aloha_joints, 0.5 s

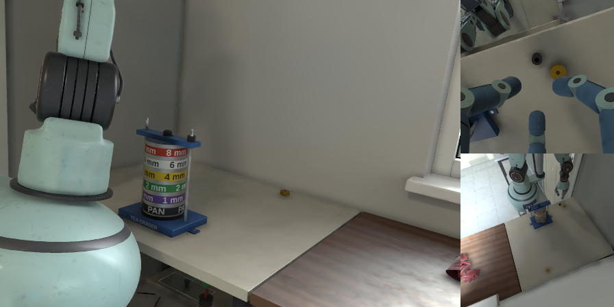R joints -50 10 136 -16 28 28, 191 249 876, 0 0 -100, 82 58 0, 36, tips 0 -27 146, 22 13 147, -23 13 146. Torso joints 227. Base. Camera -576 -576 1168, 87 44 -23, 47 -88 10
[-0.865, 0.181, 2.373, -0.282, 0.495, 0.495, 0.25, 0.000, -0.027, 0.146, 0.022, 0.013, 0.147, -0.023, 0.013, 0.146, 0.227, 0.000, 0.000, 0.000]

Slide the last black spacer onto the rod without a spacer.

[-0.850, 0.390, 2.383, -0.482, 0.280, 0.730, 0.26, 0.000, -0.027, 0.146, 0.022, 0.013, 0.147, -0.023, 0.013, 0.146, 0.227, 0.000, 0.000, 0.000]
